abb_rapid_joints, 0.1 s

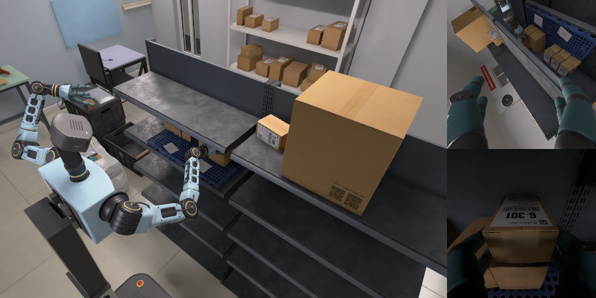R joints 51 13 -48 74 -13 -49 147, 749 -94 174, 97 0 -26, 0 -100 0, 87, tips 18 -51 131, 19 52 131, -19 52 131, -19 -51 131. L joints -45 67 94 104 -44 81 110, 360 436 444, 71 -66 -25, 24 56 -79, 112, tips 18 66 131, 19 -66 131, -19 -66 131, -19 66 131. Torso joints 923. Base. Camera -166 -858 1161, 59 48 -65, 64 -77 1
T_ROB_R: MoveAbsJ [51.3,12.8,-47.8,73.8,-12.6,-49.1,146.8], vmax, fine, tool0;
T_ROB_R: g_MoveTo 87.3;
T_ROB_R: Set_thumb [18.3,-51.2,131.2];
T_ROB_R: Set_index [18.6,52.3,131.5];
T_ROB_R: Set_middle [-18.6,52.2,131.4];
T_ROB_R: Set_ring [-18.6,-51.2,131.3];
T_ROB_L: MoveAbsJ [-45.2,66.5,94.3,103.6,-43.6,81.0,110.0], vmax, fine, tool0;
T_ROB_L: g_MoveTo 111.7;
T_ROB_L: Set_thumb [18.5,66.2,131.1];
T_ROB_L: Set_index [18.6,-65.7,131.1];
T_ROB_L: Set_middle [-18.6,-66.1,131.1];
T_ROB_L: Set_ring [-18.6,65.7,131.1];
Set_torso [923.3];
Set_base [0.0,0.0,0.0];

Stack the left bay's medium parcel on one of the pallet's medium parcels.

T_ROB_R: MoveAbsJ [51.4,12.7,-47.8,73.6,-12.5,-49.1,146.6], vmax, fine, tool0;
T_ROB_R: g_MoveTo 101.1;
T_ROB_R: Set_thumb [18.3,-61.2,131.2];
T_ROB_R: Set_index [18.6,62.3,131.5];
T_ROB_R: Set_middle [-18.6,62.2,131.4];
T_ROB_R: Set_ring [-18.6,-61.2,131.3];
T_ROB_L: MoveAbsJ [-45.2,66.7,94.3,103.5,-43.6,80.9,109.9], vmax, fine, tool0;
T_ROB_L: Set_thumb [18.5,66.0,131.3];
T_ROB_L: Set_index [18.6,-66.1,131.3];
T_ROB_L: Set_middle [-18.6,-66.5,131.1];
T_ROB_L: Set_ring [-18.6,65.7,131.2];
Set_base [0.0,0.2,0.0];
